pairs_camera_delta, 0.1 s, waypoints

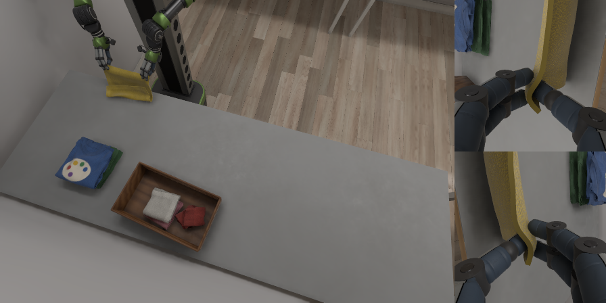R -649 -455 1135, 4 95 32, -18 32 -93, 0, tips 0 -7 147, 12 6 148, -12 5 148. L -428 -392 1114, -46 81 37, 18 -32 93, 0, tips 0 9 146, 12 -5 148, -12 -7 146. Base. Camera 1835, 1 -34 -94

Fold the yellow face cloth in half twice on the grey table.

R: position x=-1 y=-4 z=-22 rotation rx=-3.2 ry=-0.6 rz=+0.3 thumb thumb_x=+0 thumb_y=+15 thumb_z=-7 index index_x=+0 index_y=-12 index_z=-5 middle middle_x=+0 middle_y=-12 middle_z=-5 | L: position x=-1 y=-4 z=-22 rotation rx=-2.0 ry=-0.4 rz=+0.1 thumb thumb_x=+0 thumb_y=-14 thumb_z=-6 index index_x=+0 index_y=+12 index_z=-6 middle middle_x=+0 middle_y=+8 middle_z=-3 | base forward=+0 left=+0 turn_left=+0.0
